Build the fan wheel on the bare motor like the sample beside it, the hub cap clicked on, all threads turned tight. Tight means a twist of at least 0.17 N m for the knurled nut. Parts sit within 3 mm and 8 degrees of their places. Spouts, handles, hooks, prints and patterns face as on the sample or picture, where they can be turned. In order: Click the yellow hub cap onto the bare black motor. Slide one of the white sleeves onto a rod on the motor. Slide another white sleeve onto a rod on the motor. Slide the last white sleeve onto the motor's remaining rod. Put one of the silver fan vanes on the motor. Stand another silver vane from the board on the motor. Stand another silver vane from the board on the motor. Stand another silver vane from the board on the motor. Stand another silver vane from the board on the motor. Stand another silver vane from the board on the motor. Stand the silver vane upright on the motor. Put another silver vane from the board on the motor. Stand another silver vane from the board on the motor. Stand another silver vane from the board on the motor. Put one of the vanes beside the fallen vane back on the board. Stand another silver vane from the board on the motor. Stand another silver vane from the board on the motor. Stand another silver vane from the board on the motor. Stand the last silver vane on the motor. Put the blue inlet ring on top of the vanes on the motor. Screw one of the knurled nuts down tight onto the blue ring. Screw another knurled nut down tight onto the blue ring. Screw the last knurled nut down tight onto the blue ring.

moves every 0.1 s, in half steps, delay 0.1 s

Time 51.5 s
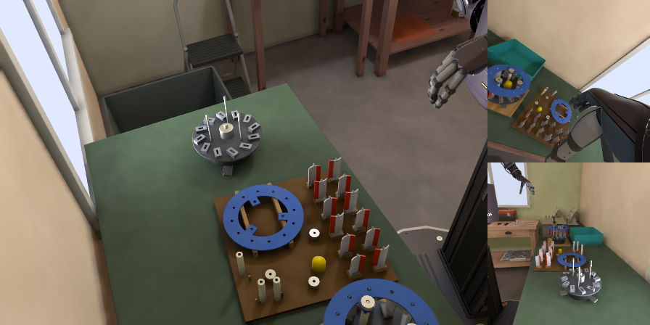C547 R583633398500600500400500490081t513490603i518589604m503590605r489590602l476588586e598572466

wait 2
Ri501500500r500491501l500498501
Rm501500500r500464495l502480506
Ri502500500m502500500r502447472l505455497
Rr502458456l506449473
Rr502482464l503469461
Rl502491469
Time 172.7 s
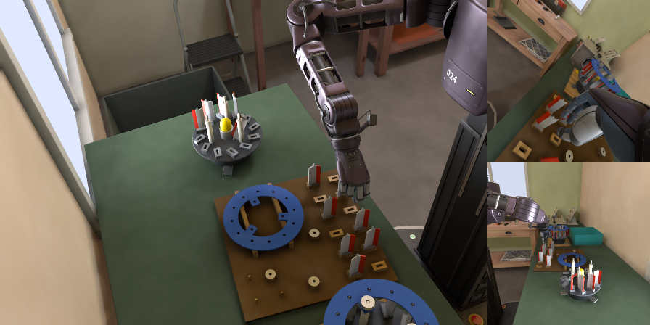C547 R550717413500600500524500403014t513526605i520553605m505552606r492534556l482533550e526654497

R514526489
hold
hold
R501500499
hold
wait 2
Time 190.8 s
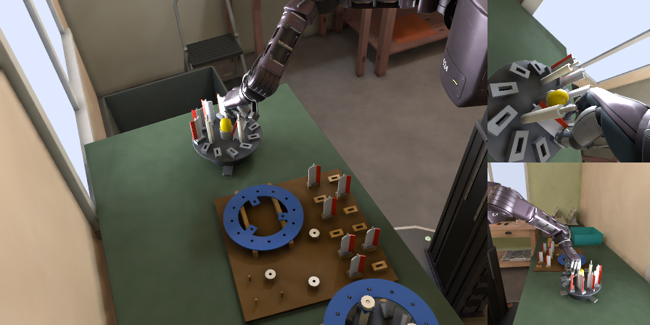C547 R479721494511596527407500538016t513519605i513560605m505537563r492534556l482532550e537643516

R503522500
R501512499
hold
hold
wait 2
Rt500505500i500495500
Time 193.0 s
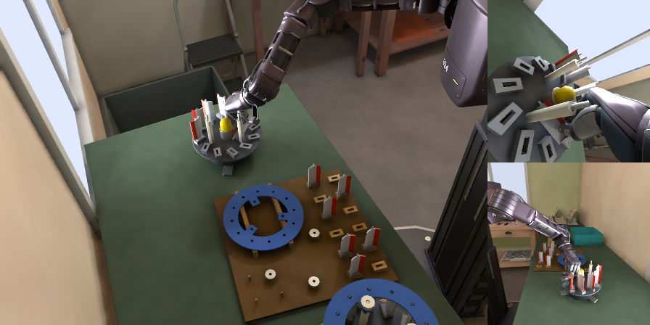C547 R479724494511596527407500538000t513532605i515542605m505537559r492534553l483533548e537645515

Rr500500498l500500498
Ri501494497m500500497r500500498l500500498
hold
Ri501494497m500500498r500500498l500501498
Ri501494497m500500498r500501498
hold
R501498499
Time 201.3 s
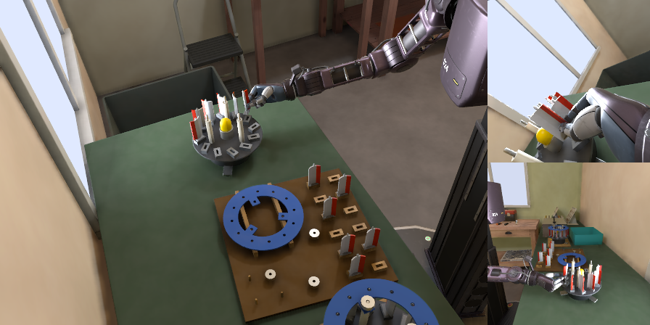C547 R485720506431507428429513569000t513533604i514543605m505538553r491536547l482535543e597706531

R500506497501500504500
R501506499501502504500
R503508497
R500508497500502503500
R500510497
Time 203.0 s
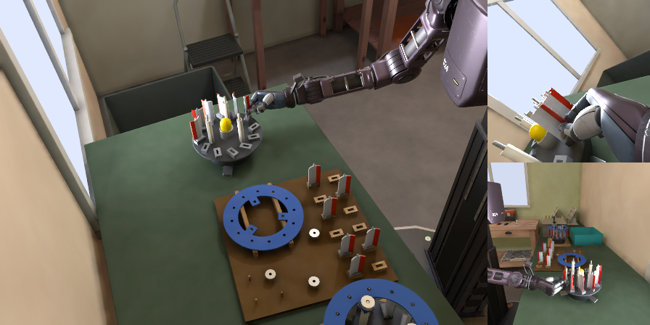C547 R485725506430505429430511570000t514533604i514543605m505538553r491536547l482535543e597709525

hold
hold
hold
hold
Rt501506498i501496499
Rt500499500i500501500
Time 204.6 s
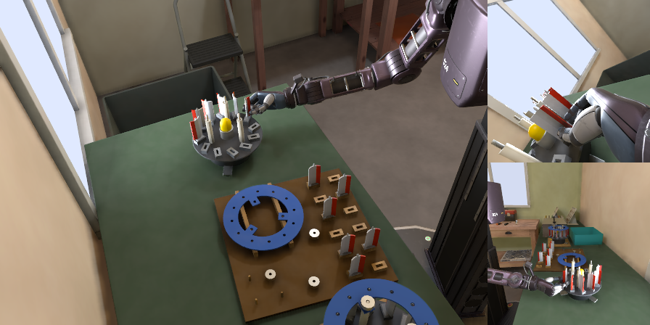C547 R486725506430505429430511570006t513526604i513553605m505536561r492534553l482533549e598709525

R525490523r500500502l500500501
R531478529
R528454523503496497500r500500501
R520432512507492493500
R513432499512488489500
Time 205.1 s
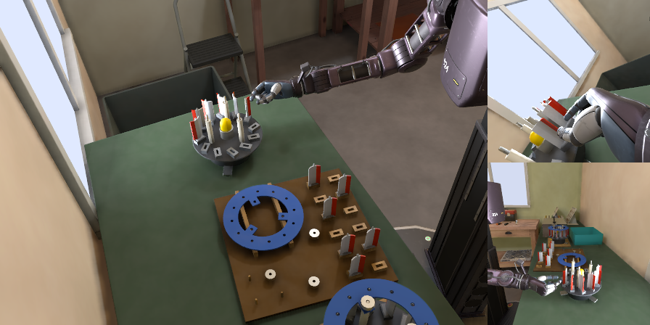C547 R492717512432508428428511569006t513526604i513553605m505536562r492534555l482533550e604703538

R509452489516484485500
R505472485520480483500
R503480483523480484500
R505480485523480484500
R506478483523480484500
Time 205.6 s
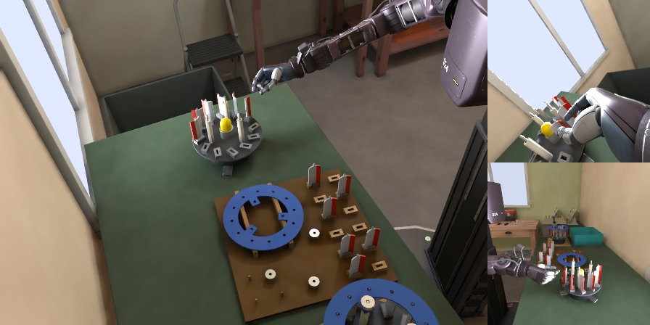C547 R494709508446530421420510559006t513526604i513553605m505536562r492534555l482533550e596682557

R505478485524480485500
R505480485524480485500
R505480485526480486500
R506480483526480486500
R506480483527480488500e467438509
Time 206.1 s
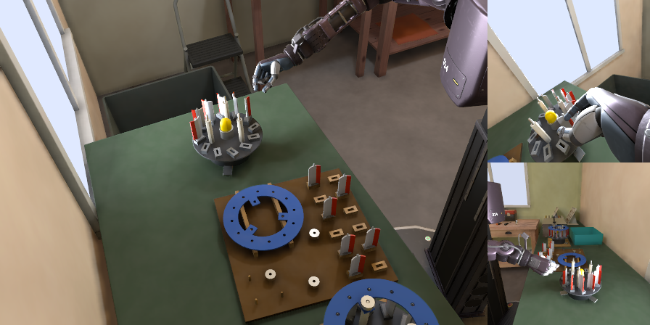C547 R496704505465553423412509546006t513526604i513553605m505536562r492534555l482533550e586663564

R505480482526480489500
R505478482527480491500
R506480480527480491500
R506480480527480491500
R506480480526480492500
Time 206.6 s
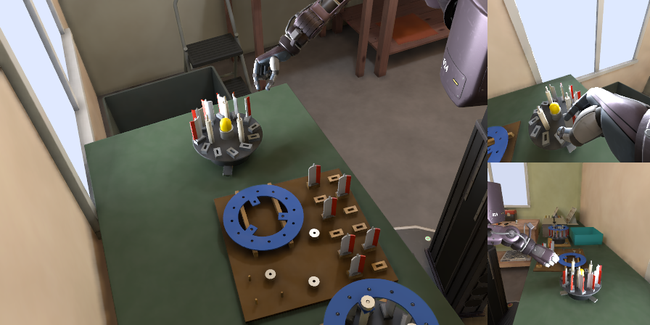C547 R498700501483573433406507532006t513526604i513553605m505536562r492534555l482533550e579654564

R506478477527480494500
R506480477528480495500
R506480480530480496500
R506480480528480498500
R506480480528480498500
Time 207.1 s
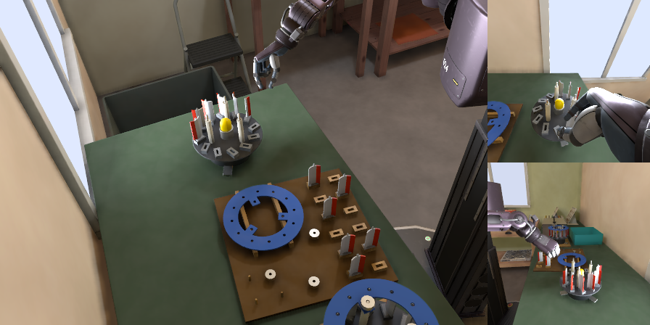C547 R499696497496588452402505517006t513526604i513553605m505536562r492534555l482533550e573650561

R508480479527480499500
R508482479527482499500
R506482477528482501500
R508480479528482501500
R508482479527480502500
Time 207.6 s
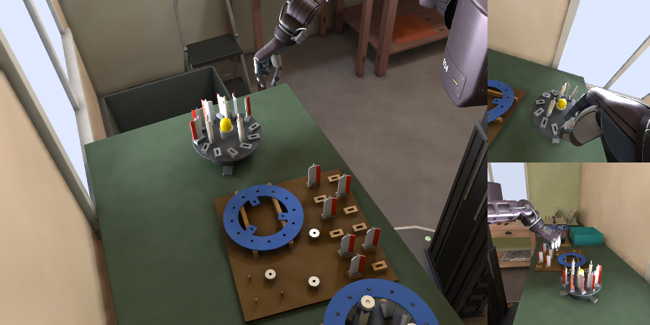C547 R501691493502597475400503501006t513526604i513553605m505536562r492534555l482533550e566647557

R508482479528480503500
R508482479527482505500
R507484482524484505500
R507488485518486505500
R504492490513490505500
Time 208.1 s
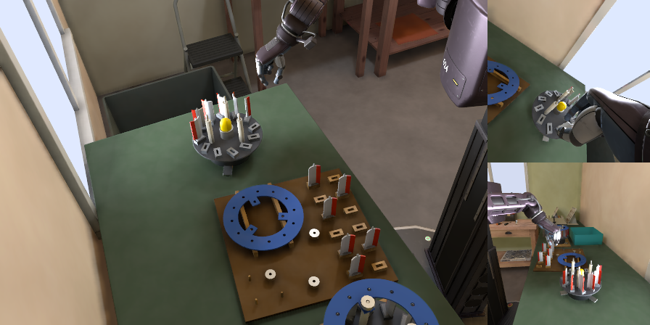C547 R503687489501600497401500485006t513526604i513553605m505536562r492534555l482533550e560644553

R503496494
hold
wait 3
Rt500499500i500502500m500500501
Rt499491502i500511502m499501510
Rt499478502i503523502m498512530
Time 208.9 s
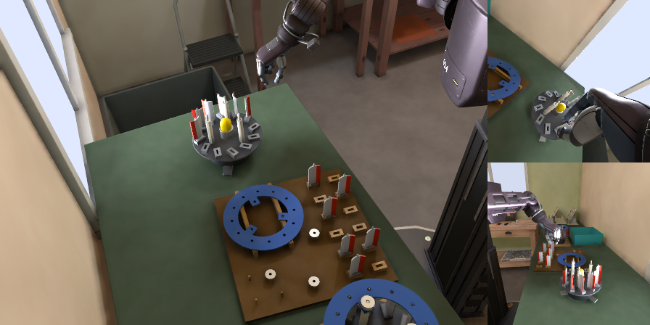C547 R503687489500600500401499483010t513524605i513556606m505536565r492534555l482533550e560644552

Rt500470500i506530499m499531539
Rt501473497i505524497m499549530
Ri505514497m502540513
Rt500492498m502524502
hold
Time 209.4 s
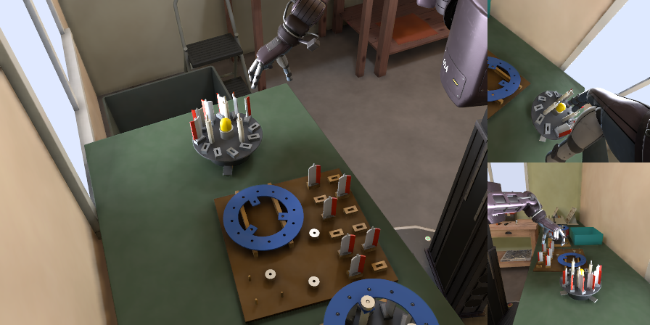C547 R503687489500600500401500483081t513491603i520589604m505586606r492534555l482533550e560644552

hold
hold
R510508485501484499500t500512501i500486501m500489499e500494500
R518518469501466499500
R525528454500450500500t500514501i500488500m500489500
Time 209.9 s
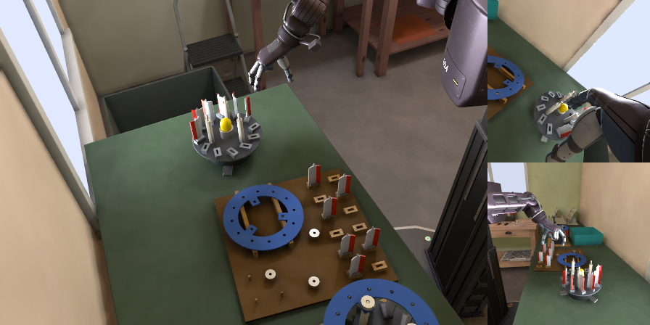C547 R504689486500600500404500472068t513499605i520577606m505580605r492534555l482533550e560644552

R531534445500440500500t500512500i500489500m500487500
R535538441499434501500t500512500i500488500m500488500
R535538441499434501500t500512500i500488500m500488500
R535540441500434500500t500511500i500488500m500488500
R534538440500432500500t500510500i500489500m500488500
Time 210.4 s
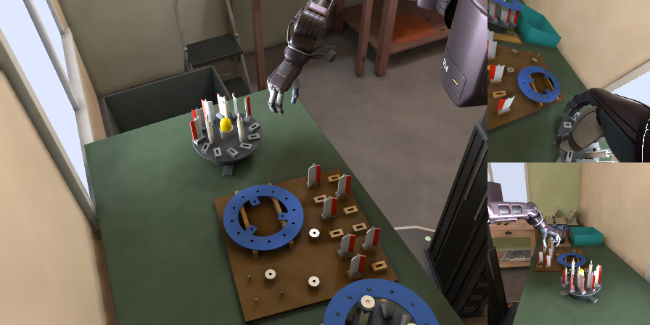C547 R513699472500600500434500425033t512516605i520560606m505562605r492534555l482533550e558648550

R534538443500432500500t500510500i500494500m500493500
R534538443500434500500t500504500i500496500m500495500e471510467
R534538443500434500500t500504500m500497500
R534538440500432500500t500504499i499496499m500497499
R535544441500432500500t500501500i499499500m500499500
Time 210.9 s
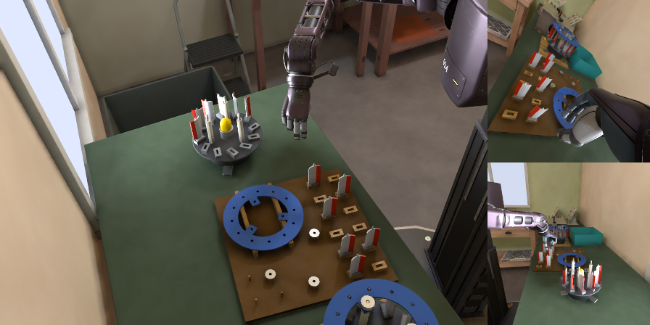C547 R522709458500600500489500401014t513526605i520552605m505553605r492534555l482533550e550653539

R531548445500438500500t500501500
R523548461500454500500
R516544476499474501500
R509528489499488501500
hold
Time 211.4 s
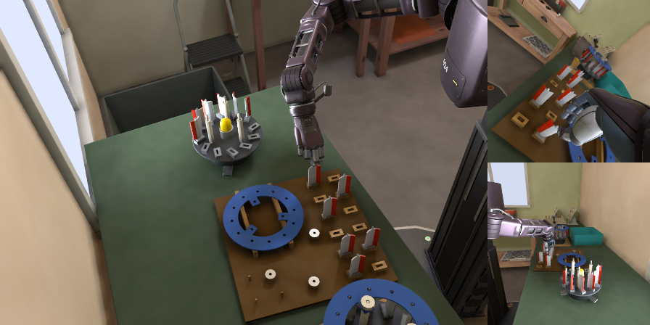C547 R527720449500600500524499403014t513526605i519552606m505553605r492534555l482533550e546661529

R501500499
hold
hold
R501520499501502501500
R501538499500504500500
R501544499500504500500
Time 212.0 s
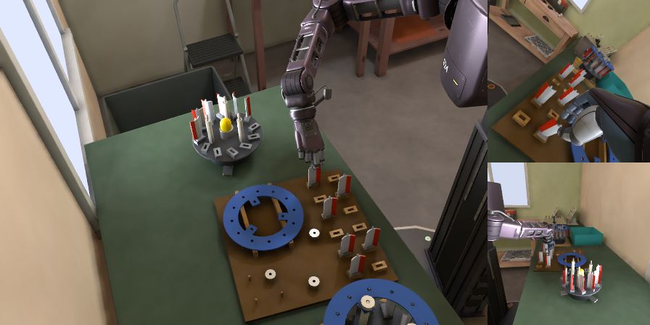C547 R527724449500600500523500403013t513526605i519552606m505553605r492534555l482533550e546663529

R501536499
R503520497
R501506499
R501500499
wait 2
Rt500505500i501494500m500495500
hold
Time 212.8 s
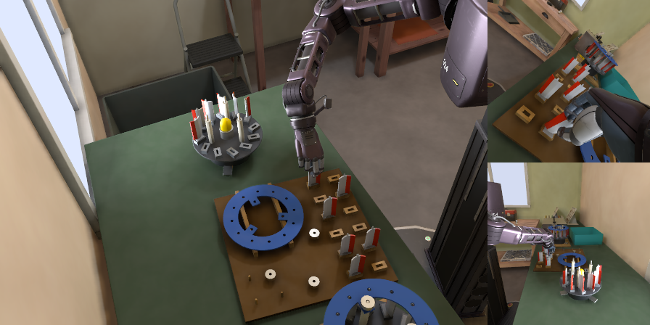C547 R527729449500600500522500402013t513527605i519552606m505553605r492534555l482533550e547666528

Rt500505500i500493500m500495500
Rt500505500i500494500m500495500
Rm500495500
Rt500503499m500499499
Rt501508497i498495498m500498498r500500499l500500499
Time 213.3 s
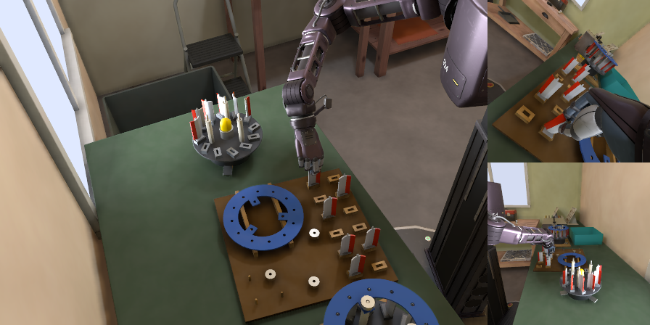C547 R527729449500600500522500402002t513531606i521545606m506546606r492534555l482533550e547666528

Rr500500497l501500498
R501490499e496486501
R500468500500502500500r500500498l501500498
R483450505500514500500r500500498l500500498
R457444513500536500500
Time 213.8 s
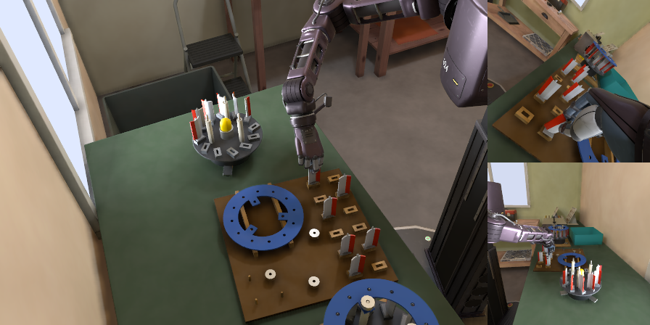C547 R526725449500600500521500402001t513532605i520544606m506547605r492534552l483533548e546662530

R436446523500554500500
R426456527500562500500
R420460529499566501500m499497499r500501499l500501499
R419464528499568501500
R422466528499568501500
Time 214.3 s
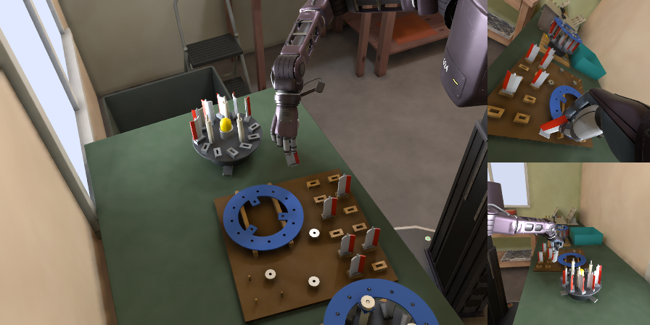C547 R508713456499600499470499404001t513532605i520544606m506546605r492534551l482533546e547654534

R422466528499568501500e493476498
R420464529500568500500
R422464528500568500500
R422464528500566503500
R422466528500566503500
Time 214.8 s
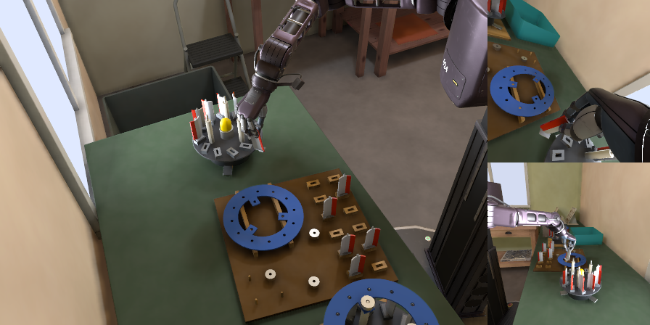C547 R487704464499600499421499439001t513532605i520544606m505546605r492534550l482534546e544650532

R420466527500568503500
R420466527501568501500
R420468527501568501500e473484440
R422478528501568501500e473486429
R430508525501562501500e475500422
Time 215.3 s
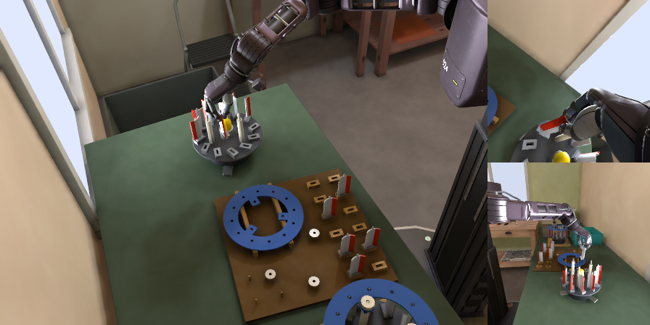C547 R465696471497600500400497494001t513532605i520544606m505546605r492534550l482534546e538647518

R443546519501550501500e481524416
R462568512501534501500e492540428
R484566504501516501500e495534452
R500550500501506501500
R504522499t500506498i500497499r500501499
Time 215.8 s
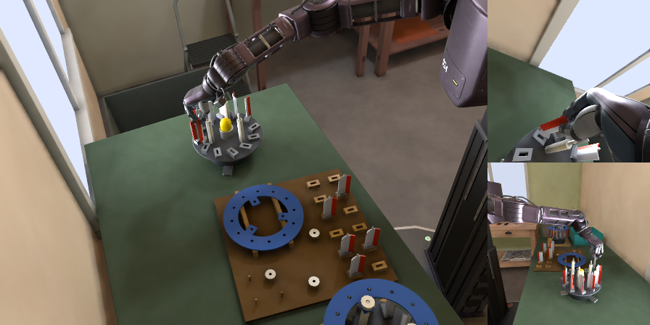C547 R454708475497600501404497527001t513532605i520544606m505546605r492534550l482534546e536653503

Rt500505498i500498499r500501500
hold
Rm500498499r500500501
hold
R503500497
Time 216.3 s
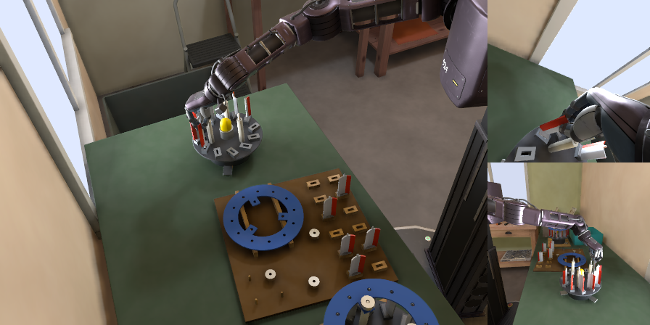C547 R454709475497600501404496527001t512532604i520544606m505546605r492535550l482534546e536654503

hold
hold
hold
R500502497502508496500
R499506496503518492500
R497508491506524489500
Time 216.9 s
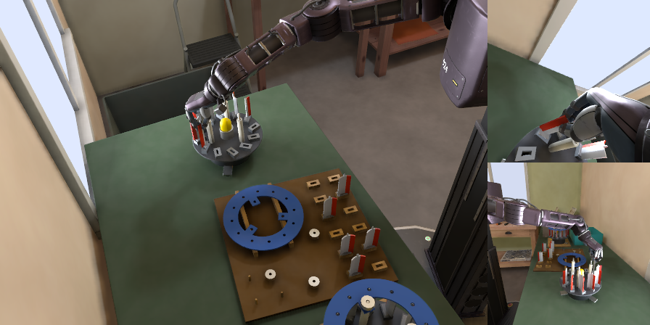C547 R454710476499600502405498530001t512532604i520544606m505546605r492535551l482534546e536654498

R499512493506524489500
R504518496
R507522499501506499500t501506498i499497499m500497498
R506516503t502507498i499496499r500500499
hold
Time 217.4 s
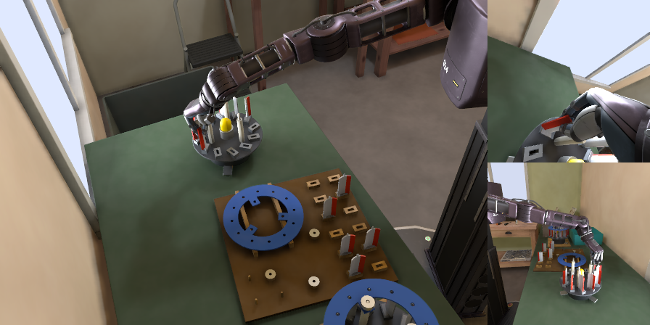C547 R454714475505600504410503543000t512532604i520544606m506546605r492535551l482534546e537656482

hold
Rm499497499
hold
hold
R503502497
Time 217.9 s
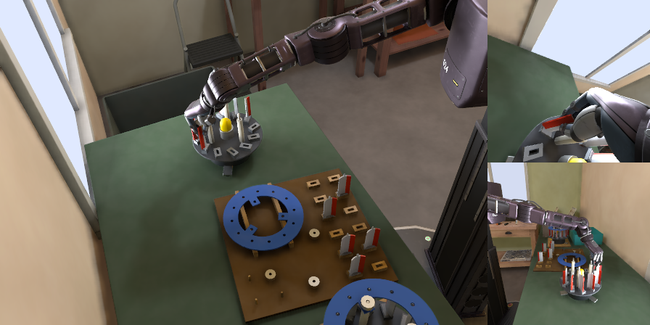C547 R454715475505600504410503543000t512532604i521544606m505546605r492535550l482534546e537656482

hold
hold
Rt501503499i499498499m500499499
Rt500501500i500499500m500499500e502502484
R501500499t500498500i500502500m500502500
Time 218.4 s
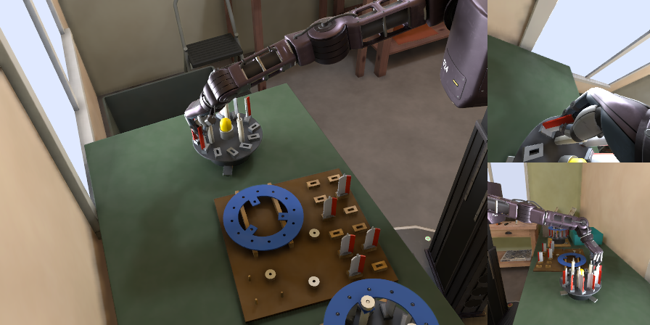C547 R454715475505600504410503543001t512532604i520545606m505546605r492535550l482534546e537656481

R501496499t500496500i500505500m500505500
R500484497t500494500i501511500m500507500r500500501l500500501e493490513
R500472497t501495500i500508499m500505500r500499502e492484530
R503468500t501498500i499504499r500498503l500500501e489482535
R501468499i499500499r500498503l500500501
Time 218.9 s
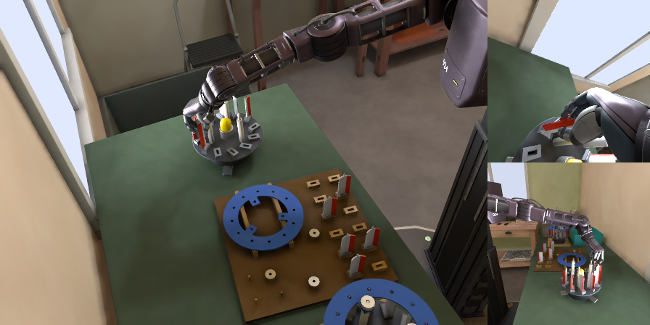C547 R453711475505600505410503543015t512526604i520554605m505553605r492534552l482534546e536653485

R503480500m500500501r500500502l500500501
Ri500499500r500500502l500500501
R503498497r500501502l501499503
hold
hold
